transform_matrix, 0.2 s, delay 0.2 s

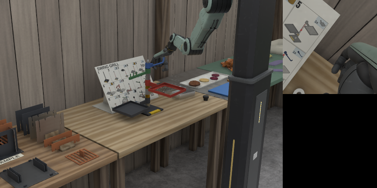R 693 -401 161, 0 0 -100, 100 -10 0, 31, tips 21 21 131, 22 91 132, 8 52 90, -13 48 80. Base. Camera -798 1686 887, 59 -74 -33, -78 -62 0
matrix: 0.100 0.995 -0.001 0.693 0.995 -0.100 0.001 -0.401 0.001 -0.001 -1.000 0.161; gripper: 0.031; thumb: 0.021 0.021 0.131; index: 0.022 0.091 0.132; middle: 0.008 0.052 0.090; ring: -0.013 0.048 0.080
base: 0.000 0.000 0.000

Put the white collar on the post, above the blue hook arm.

matrix: 0.100 0.995 -0.001 0.694 0.995 -0.100 0.001 -0.402 0.000 -0.001 -1.000 0.124; gripper: 0.032; index: 0.021 0.091 0.132; middle: 0.007 0.053 0.089
